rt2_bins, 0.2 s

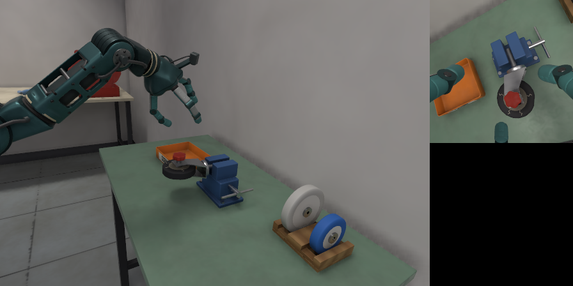R 575 33 278, 58 4 -81, -67 -54 -51, 96, tips 0 -57 153, 49 28 152, -49 28 152. Base. Camera 291 -561 446, 51 78 -36, 85 -52 6

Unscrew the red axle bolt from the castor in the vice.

0 128 128 128 128 128 128 89 128 128 128 128 128 128 128 128 128 128 128 128
